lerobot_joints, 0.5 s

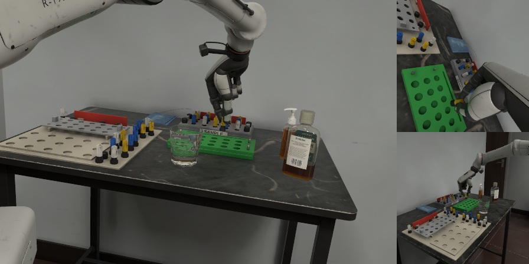R joints 45 60 42 8 62 -86, 699 -527 839, -5 -20 -98, 98 17 -9, 0, tips 21 53 177, 22 84 178, 9 62 99, -14 58 88, -30 56 80. Torso joints 429. Base. Camera -288 -203 1078, 93 -24 -27, -22 -97 9
{"j1.pos": 44.5, "j2.pos": 60.2, "j3.pos": 42.0, "j4.pos": 8.4, "j5.pos": 61.9, "j6.pos": -85.9, "grip.pos": 0, "thumb_x.pos": 21.2, "thumb_y.pos": 53.0, "thumb_z.pos": 177.1, "index_x.pos": 22.5, "index_y.pos": 84.1, "index_z.pos": 178.1, "middle_x.pos": 9.2, "middle_y.pos": 61.8, "middle_z.pos": 99.2, "ring_x.pos": -13.9, "ring_y.pos": 57.9, "ring_z.pos": 87.6, "little_x.pos": -30.5, "little_y.pos": 56.4, "little_z.pos": 79.5, "t1.pos": 429.1, "forward.pos": 0.0, "left.pos": 0.0, "turn_left.pos": 0.0}

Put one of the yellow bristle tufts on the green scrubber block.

{"j1.pos": 49.1, "j2.pos": 68.4, "j3.pos": 28.8, "j4.pos": 6.7, "j5.pos": 74.0, "j6.pos": -96.5, "grip.pos": 0, "thumb_x.pos": 21.9, "thumb_y.pos": 57.2, "thumb_z.pos": 176.1, "index_x.pos": 23.3, "index_y.pos": 80.6, "index_z.pos": 177.2, "middle_x.pos": 9.1, "middle_y.pos": 61.6, "middle_z.pos": 99.1, "ring_x.pos": -14.0, "ring_y.pos": 58.1, "ring_z.pos": 87.4, "little_x.pos": -29.5, "little_y.pos": 56.5, "little_z.pos": 80.2, "t1.pos": 429.2, "forward.pos": 0.0, "left.pos": 0.0, "turn_left.pos": 0.0}
